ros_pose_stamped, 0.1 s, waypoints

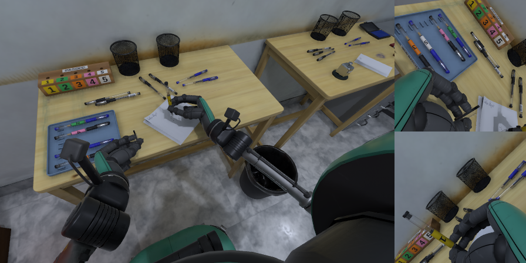R 501 -139 822, 53 84 -12, 85 -53 1, 5, tips 15 37 124, 23 56 125, 6 57 125, -10 43 56, -22 42 51. L 407 -9 838, 57 -72 -39, -58 -70 42, 5, tips 15 -36 124, 23 -56 125, 6 -56 125, -10 -43 56, -22 -42 51. Base. Head -24 46. Camera 152 -33 1227, 49 -28 -83, -40 -91 8
right_pose: {position: {x: 0.5005, y: -0.1392, z: 0.8221}, orientation: {x: -0.652, y: -0.364, z: -0.583, w: 0.320}}
right_gripper: {position: 0.0050}
right_thumb: {thumb_x: 0.0146, thumb_y: 0.0367, thumb_z: 0.1242}
right_index: {index_x: 0.0234, index_y: 0.0563, index_z: 0.1252}
right_middle: {middle_x: 0.0056, middle_y: 0.0569, middle_z: 0.1252}
right_ring: {ring_x: -0.0099, ring_y: 0.0430, ring_z: 0.0557}
right_little: {little_x: -0.0219, little_y: 0.0420, little_z: 0.0505}
left_pose: {position: {x: 0.4070, y: -0.0092, z: 0.8380}, orientation: {x: 0.816, y: -0.174, z: 0.426, w: 0.349}}
left_gripper: {position: 0.0050}
left_thumb: {thumb_x: 0.0146, thumb_y: -0.0358, thumb_z: 0.1240}
left_index: {index_x: 0.0234, index_y: -0.0557, index_z: 0.1252}
left_middle: {middle_x: 0.0056, middle_y: -0.0558, middle_z: 0.1247}
left_ring: {ring_x: -0.0102, ring_y: -0.0428, ring_z: 0.0557}
left_little: {little_x: -0.0218, little_y: -0.0415, little_z: 0.0507}
base: {forward: 0.0000, left: 0.0000, turn_left: 0.000}
head: {pan: -0.418, tilt: 0.805}

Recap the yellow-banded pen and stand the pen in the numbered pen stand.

right_pose: {position: {x: 0.5228, y: -0.1266, z: 0.8752}, orientation: {x: -0.745, y: -0.285, z: -0.502, w: 0.334}}
right_gripper: {position: 0.0000}
right_thumb: {thumb_x: 0.0168, thumb_y: 0.0547, thumb_z: 0.1176}
right_index: {index_x: 0.0216, index_y: 0.0468, index_z: 0.1216}
right_middle: {middle_x: 0.0055, middle_y: 0.0488, middle_z: 0.1214}
right_ring: {ring_x: -0.0100, ring_y: 0.0432, ring_z: 0.0557}
right_little: {little_x: -0.0215, little_y: 0.0421, little_z: 0.0504}
left_pose: {position: {x: 0.4636, y: -0.0598, z: 0.8361}, orientation: {x: 0.816, y: -0.174, z: 0.426, w: 0.349}}
left_gripper: {position: 0.0000}
left_thumb: {thumb_x: 0.0151, thumb_y: -0.0524, thumb_z: 0.1177}
left_index: {index_x: 0.0218, index_y: -0.0468, index_z: 0.1213}
left_middle: {middle_x: 0.0053, middle_y: -0.0481, middle_z: 0.1209}
left_ring: {ring_x: -0.0106, ring_y: -0.0423, ring_z: 0.0560}
left_little: {little_x: -0.0213, little_y: -0.0410, little_z: 0.0516}
base: {forward: -0.0001, left: -0.0003, turn_left: 0.000}
head: {pan: -0.417, tilt: 0.803}
